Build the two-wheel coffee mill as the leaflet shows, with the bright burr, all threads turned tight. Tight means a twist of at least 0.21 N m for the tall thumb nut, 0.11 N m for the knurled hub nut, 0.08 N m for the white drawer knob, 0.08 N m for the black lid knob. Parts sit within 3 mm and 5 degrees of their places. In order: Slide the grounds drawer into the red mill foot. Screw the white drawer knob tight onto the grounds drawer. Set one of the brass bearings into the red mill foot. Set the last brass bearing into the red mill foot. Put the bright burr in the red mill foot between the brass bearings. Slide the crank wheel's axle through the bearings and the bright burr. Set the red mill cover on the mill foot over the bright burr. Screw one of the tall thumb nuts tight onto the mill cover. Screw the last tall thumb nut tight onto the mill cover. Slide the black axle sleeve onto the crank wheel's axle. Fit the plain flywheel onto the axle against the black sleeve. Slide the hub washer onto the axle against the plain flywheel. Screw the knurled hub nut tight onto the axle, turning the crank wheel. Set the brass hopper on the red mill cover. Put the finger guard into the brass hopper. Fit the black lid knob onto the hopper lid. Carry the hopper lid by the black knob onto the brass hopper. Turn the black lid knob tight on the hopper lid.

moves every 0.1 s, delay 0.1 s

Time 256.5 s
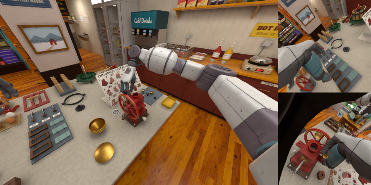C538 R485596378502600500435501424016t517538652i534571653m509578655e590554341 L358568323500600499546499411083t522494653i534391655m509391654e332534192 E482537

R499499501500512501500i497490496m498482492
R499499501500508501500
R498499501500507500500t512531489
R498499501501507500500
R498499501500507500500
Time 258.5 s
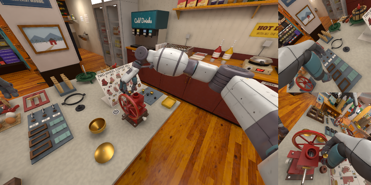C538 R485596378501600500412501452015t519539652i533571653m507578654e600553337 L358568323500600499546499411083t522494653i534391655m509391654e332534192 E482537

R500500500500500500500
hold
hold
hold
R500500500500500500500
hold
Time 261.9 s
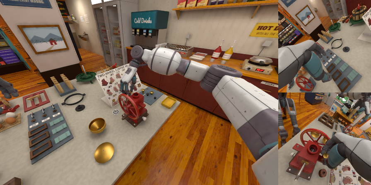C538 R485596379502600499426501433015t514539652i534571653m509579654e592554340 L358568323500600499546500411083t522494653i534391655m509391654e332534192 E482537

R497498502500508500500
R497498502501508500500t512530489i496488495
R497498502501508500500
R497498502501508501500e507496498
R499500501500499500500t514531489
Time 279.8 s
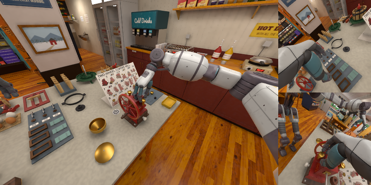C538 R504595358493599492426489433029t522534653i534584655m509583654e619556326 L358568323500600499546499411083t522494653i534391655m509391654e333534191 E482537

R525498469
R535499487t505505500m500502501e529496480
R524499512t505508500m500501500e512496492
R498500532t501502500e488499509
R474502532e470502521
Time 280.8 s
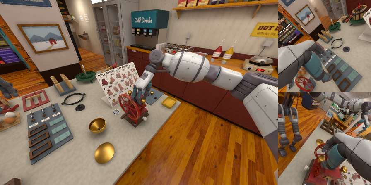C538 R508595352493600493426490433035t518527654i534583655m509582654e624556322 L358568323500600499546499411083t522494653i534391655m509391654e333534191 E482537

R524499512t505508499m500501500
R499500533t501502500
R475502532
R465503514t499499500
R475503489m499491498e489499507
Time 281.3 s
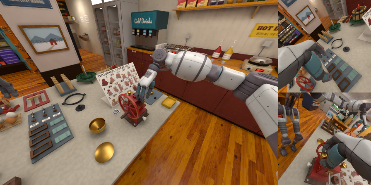C538 R507594360492599492426489433031t522533653i534586655m509584655e620557326 L358568323500600499546499411083t522494653i534391655m509391654e333534192 E482537

R501501470m500498499e514497491
R525498469m500501500e530495480
R534499487t506505500
R525499512t506508500m500501501
R499500533t501502500
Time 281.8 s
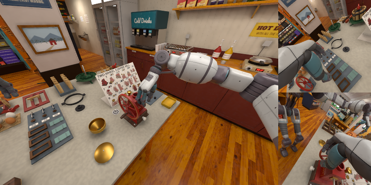C538 R513594354492599494426490433030t522532653i534583655m509583654e627556321 L358567323499600500546500411083t522494653i534391655m509391654e332534193 E482537

R475502532
R465503514e472500519
R475504489m499492498
R501502470m500498499
R524499469
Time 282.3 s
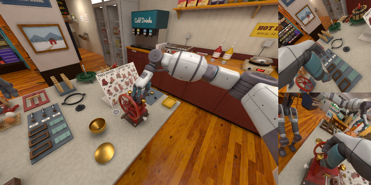C538 R504595356493599492426490433031t520531653i534583655m509582654e619556326 L358568323500600499546499411083t522494653i534391655m509391654e333534191 E482537

R534499487m500501500
R525499512t506508499m500501500e512497492
R499500532t501502500e487498510
R475502532e470502521
R465503514e472502519
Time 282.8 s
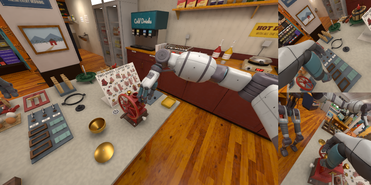C538 R510593360492599493427489433033t522533653i534584655m510588655e622556325 L358567323499600499546500411083t522494653i534391655m509391654e332534193 E482537

R475505489m499493499
R501504469m500498500
R524498469m500501501
R534499487
R524499512t506508499m500501500e511496492
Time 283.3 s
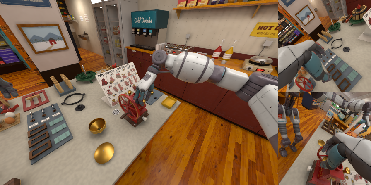C538 R511594351493600493426490433031t520531654i534583655m509583655e626556321 L358567323500600499546500411083t522494653i534391655m509391654e332534192 E482537

R499500532t501502500e486498510
R478501535e470500521
R478503527m498493498
Rm499492498
Rm500498500
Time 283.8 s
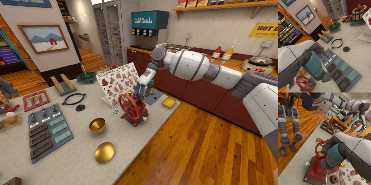C538 R508593362492599491427488433031t522533654i535586655m509583654e620556326 L358568323500600499546499411083t522494653i534391655m509391654e333534192 E482537

Ri498497500
Ri498496500m500501501
R491507495i498495499m500501500
R481507484
R490506473i499497500
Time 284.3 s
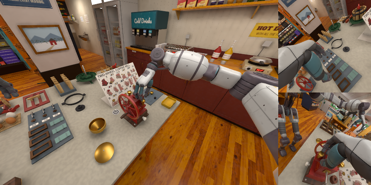C538 R505593360492599492426489433027t522533654i533578653m509583654e618557327 L358568323499600499546500411083t522494653i534391655m509391654e332534192 E482537

R511505466i500503502e524498484
R529500479t502503499i501502501e531494479
R533499499t508509499i501502500e523495484
R514498522
R486501535t501501500
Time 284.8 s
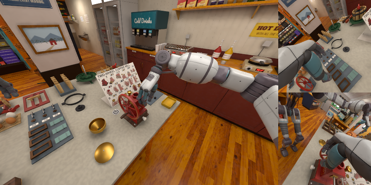C538 R514594355492599493426490433031t522533653i534582655m510586655e626556322 L358567324499600499546500411083t522494653i534391655m509391654e332534193 E482537

R467502524
R464505503m498491498
R485506478m499496499e502499499
R512503465i500502501m500499500e523496485
R532498477e531494479
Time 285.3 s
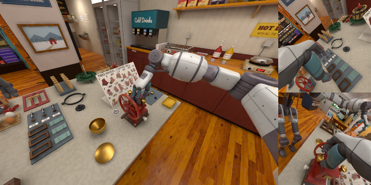C538 R506594353493599493426490433035t512526653i534583655m509582654e623556323 L358568323500600499546499411083t522494653i534391655m509391654e333534191 E482537

R535499498t511507500m500502501
R513499523t505506499
R485501536t501501500
R466503524t499500500m499497499e470502521
R465506503m498492499e478500515
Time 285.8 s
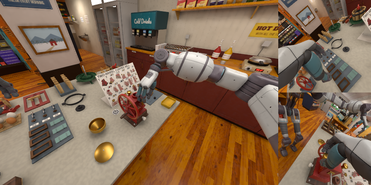C538 R508593361492599492427488433030t522533653i534582654m509586655e620557326 L358568323499600499546500411083t522494653i534391655m509391654e332534193 E482537

R486506478e502500499
R513503465m500499500e524499484
R532499477m500502501
R534499498t510508500
R513499523
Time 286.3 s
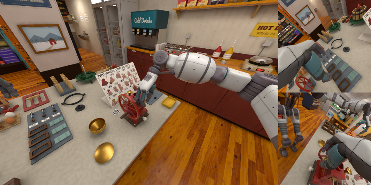C538 R511595351493600493426490433032t520531653i534583655m509583655e625556322 L358567323500600499546499411083t522494653i534391655m509391654e332534192 E482537

R485501536t501501500e476500517
R467503524
R465504503m498490498
R486506478
R513501465m500499500
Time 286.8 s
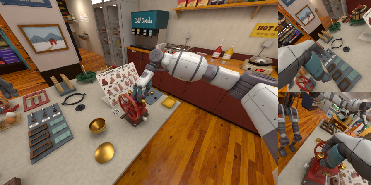C538 R504595356493599492426489433031t520531654i534584655m509581654e620557326 L358568323500600499546499411083t522494653i534391655m509391654e333534191 E482537

R532499477m500502501e531495479
R534499499t510508500e523495484
R513499524e499497501
R485501536t500501500e476502517
R473502524
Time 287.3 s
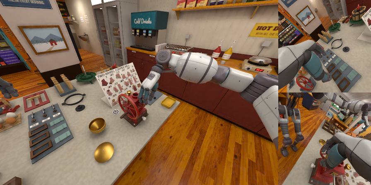C538 R511594358492599493427489433034t522533654i534583655m511592656e623556324 L358567324499600500546500411083t522494653i534391655m509391654e331534193 E482537

R480504504m498490498
R492505489501498499500
R499504491502494500500i499499500m500499500
R501501494504494498500
R501503495507496494500m500501500
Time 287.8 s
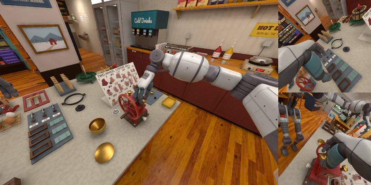C538 R507595357493600493430490429030t521533654i534583655m509583654e620557326 L358567323499600499546499411083t522494653i534391655m509391654e332534192 E482537

R500504495508484493500e486491510
R500502498505463496500e467495520
R499500500501448499500
R498500501499444500500t500502500i500498500m500499500e451497525
R499501500499458499500t500505500i500495500m500496500e466489517
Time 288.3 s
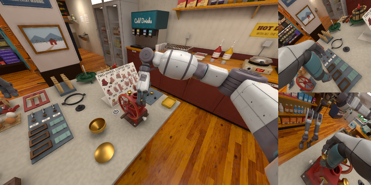C538 R508596356499600500484500401030t521533654i534583655m509583654e605555334 L358568323499600499546499411083t522494653i534391655m509391654e332534192 E482537

R500499500500479499500t500506500i500494500m500495500e482485509
Rt500501500i500494500m500495500e495487503
Ri500494500m500495500e499489501
Rt500500499i500494500m500495500
Ri500494500m500495500
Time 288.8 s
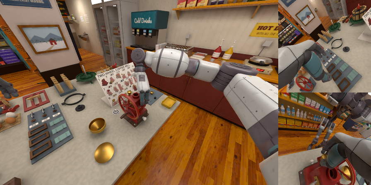C538 R508596356500600500502500400022t521533654i534574655m509577655e601549337 L358568323499600499546500411083t522494653i534391655m509391654e332534192 E482537

R499501499i500494499m500500499
Rt500512497i499496498m500496498
Rt501525493i498491496m499491495
Rt503534489i497487494m499486494
Rt503536488i497485494m499485494
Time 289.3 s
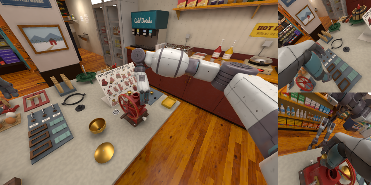C538 R508596356500600500502500400017t522535653i534571654m509575654e601550337 L358568323500600499546499411083t522494653i534391655m509391654e332534192 E482537

R499500499500502500500i497485494
R499500499500508500500m499485493
R499500499500514500500t503534487
R499500499500517500500e512498495
R499500499500517500500
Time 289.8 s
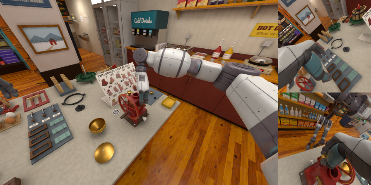C538 R508596356500600500489500401016t520536653i534570654m509576654e603550336 L358568323500600499546499411083t522494653i534391655m509391654e332534192 E482537

R499500499500517500500
R498499499499518500500
R498499499499518500500t509533488m499482492
R498499499500517500500
R498499499501513500500t513533488e512497494
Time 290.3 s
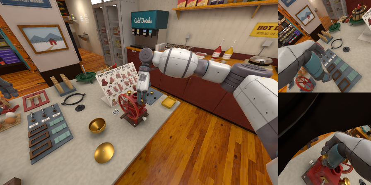C538 R508596356501600499462500408015t515537653i534568654m510577654e609550333 L358568323500600499546499411083t522494653i534391655m509391654e332534192 E482537

R497499499500509501500
R497499499500507501500
R498499500500507501500t515534488
R498499499500507500500
R498499499500507500500t516534488m497481491
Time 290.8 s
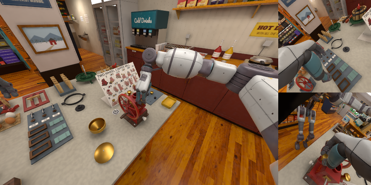C538 R508596356501600500449500414015t514537653i534568654m510577655e614549330 L358567323499600499546499411083t522494653i534391655m509391654e332534192 E482537

R498499500500507500500
R497499500500507500500t518534487
R497499500500507500500
R500500500500499500500
hold
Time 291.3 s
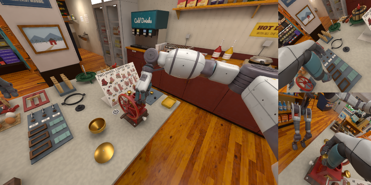C538 R508596356501600500443500418014t515537652i534568654m508576654e616549329 L358567323499600499546500411083t522494653i534391655m509391654e332534192 E482537

R499500500500498500500t519534487
hold
hold
R500500500500500500500
hold
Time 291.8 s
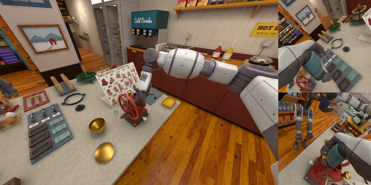C538 R508596356501600500446500416015t517537653i534569654m508576654e615549330 L358567323500600499546499411083t522494653i534391655m509391654e332534192 E482537

Rt518534487i496486494
hold
R500500500500500500500
hold
hold
hold
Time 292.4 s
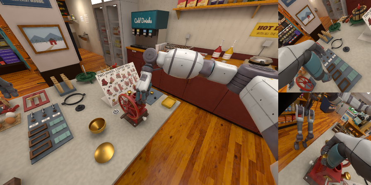C538 R508596356501600500448500415015t521537653i533569654m508576654e615550330 L358567323500600499546499411083t522494653i534391655m509391654e332534192 E482537

Rt506531488i497484494m500480491
Rt489519492i498487495m500484493
Rt489515493m500485494
Rt489515493m500485494
Rt492513494i498487495
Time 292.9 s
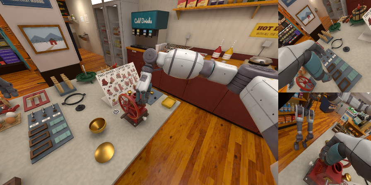C538 R508596355501600499447500415000t537555648i532568654m508572654e615550330 L358567323500600499546500411083t522494653i534391655m509391654e332534192 E482537

R501500504500502500500t491502498i499496498m500493496
R501500504500503500500t490485503i501510501m500504499
Rt489476504i501514501m500511500
R501499504501496500500t488474505i501515502m501511501
R499500504500480500500t486475505i501510501m501509501
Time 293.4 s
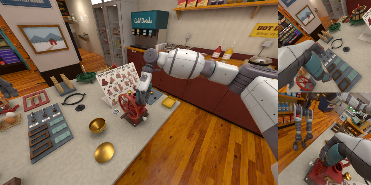C538 R508596355501600500445500417017t532541651i533578655m508579654e615550330 L358567323500600499546500411083t522494653i534391655m509391654e332534192 E482537

R498501501500466500500t490491501m501503500e468501517
R498501500500458500500t495501500i500501500
R499500500500462500500t499508500i500495500m500497500e466497516
R499499500500476499500i500493499m500496500
R499498500500490499500i500493499m500496500
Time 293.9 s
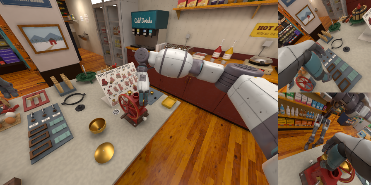C538 R508596356500600500493500400034t521530653i533584655m510584654e604550336 L358568323500600499546499411083t522494653i534391655m509391654e333534192 E482537

R500499500500499499500t500504500i500494500m500495500
Rt500499500i500495500m500496500
Ri500495500m500495500
Ri500494500m500495500
Ri500494500m500495500
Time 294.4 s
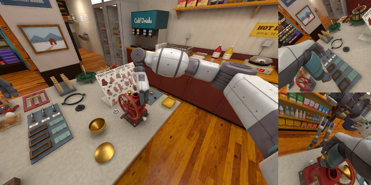C538 R508596356501600500500500400023t521532653i534574655m509576654e601550337 L358568323500600499546499411083t522494653i534391655m509391654e332534192 E482537

Ri500500499m500498500
Rt501511498i499495498m499497498
Rt502524494i498490496m499492496
Rt503529491i497486495m499488494
R499500500500504500500t503524493i498488495m499490495
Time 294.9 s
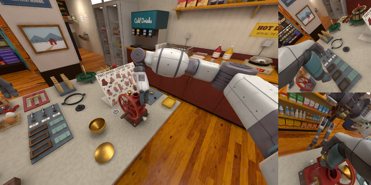C538 R508596356501600500500500400018t521534653i534571655m509574654e601550337 L358568323500600499546499411083t522494653i534391655m509391654e332534192 E482537

R499500500500511500500i497487495m499489495
R500499500500517500500t503524493i497486495m499488495
R500499500500519500500t504528491i497485494m499487494
R499499500500519500500t506531489i497484494m499485493e516498493
R498499500500518500500t508533488m499483492
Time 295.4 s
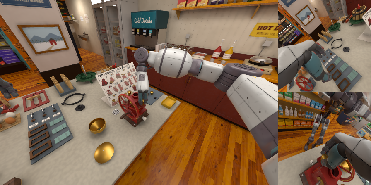C538 R508596356501600499481500402017t517535653i534570654m509575654e605550335 L358567323500600499546499411083t522494653i534391655m509391654e332534192 E482537

R499499500500519501500t510533488
R498499500500519501500m498482492
R498499500500516501500t512533489
R498499500500511500500
R498499500500508500500t515532489m499481491
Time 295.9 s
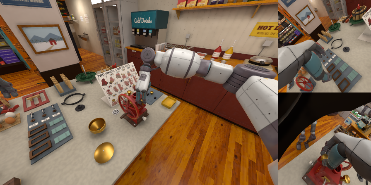C538 R507595356501600499452499412015t513536652i535568654m508575654e613550331 L358567323499600499546500411083t522494653i534391655m509391654e332534192 E482537

R497499500500507500500
R497499500501507500500t516532489
R498499500501507501500e505496497
R498499501500507501500t517533489
R497499501500507500500
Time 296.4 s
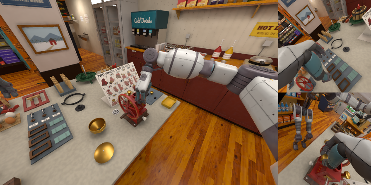C538 R508596356501600499443500418014t513537652i534567654m509576654e616550329 L358567323499600499546500411083t522494653i534391655m509391654e332534192 E482537

R499500500500499500500t519533488
hold
hold
hold
Rt519533488i496487494m498480490
